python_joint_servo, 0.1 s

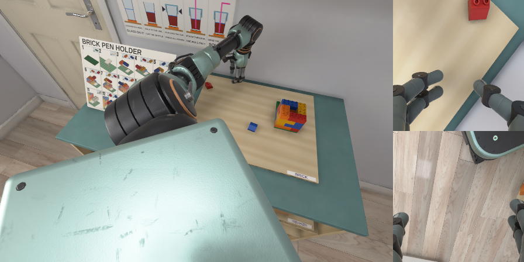R joints -27 19 100 17 -72 -67, 248 -332 609, 0 0 -100, 34 94 0, 126, tips 0 -75 146, 12 74 147, -12 74 147. L joints 27 53 62 37 -95 -119, 473 673 893, 1 17 -99, 10 98 17, 38, tips 0 28 146, 12 -28 147, -12 -28 147. Torso joints 703. Base. Head 71 55. Camera 75 68 1453, 19 53 -82, 94 -33 0
right.servo_j([-0.477, 0.324, 1.740, 0.303, -1.256, -1.163])
right.gripper.move(0.126)
right.move_thumb(0.000, -0.075, 0.146)
right.move_index(0.012, 0.074, 0.147)
right.move_middle(-0.012, 0.074, 0.147)
left.servo_j([0.477, 0.927, 1.089, 0.648, -1.651, -2.080])
left.gripper.move(0.038)
left.move_thumb(0.000, 0.028, 0.146)
left.move_index(0.012, -0.028, 0.147)
left.move_middle(-0.012, -0.028, 0.147)
torso.move(0.703)
base.move(0.000, 0.000, 0.000)
head.move(1.235, 0.968)

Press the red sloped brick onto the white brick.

right.servo_j([-0.477, 0.325, 1.739, 0.304, -1.255, -1.164])
left.servo_j([0.478, 0.925, 1.089, 0.645, -1.652, -2.080])
left.move_thumb(0.000, 0.029, 0.146)
left.move_index(0.012, -0.027, 0.147)
base.move(-0.001, -0.009, 0.086)
